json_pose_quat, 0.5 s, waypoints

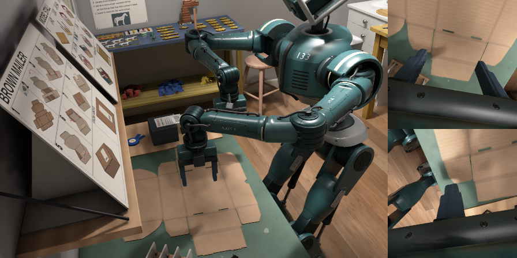R 337 -51 148, 0 0 -100, 97 -22 0, 0. L 555 176 155, 0 1 -100, -97 22 0, 82. Base. Camera 850 1035 884, -28 -81 -52, -93 37 -9
{"right": {"position": [0.337, -0.051, 0.148], "rotation": [0.001, -0.782, -0.623, 0.000], "gripper": 0.000}, "left": {"position": [0.555, 0.176, 0.155], "rotation": [0.002, -0.623, 0.782, 0.004], "gripper": 0.082}, "base": [0.000, 0.000, 0.000]}

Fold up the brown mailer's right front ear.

{"right": {"position": [0.335, 0.075, 0.086], "rotation": [0.001, -0.783, -0.622, 0.000]}, "left": {"position": [0.533, 0.107, 0.064], "rotation": [0.004, -0.620, 0.784, 0.003]}}
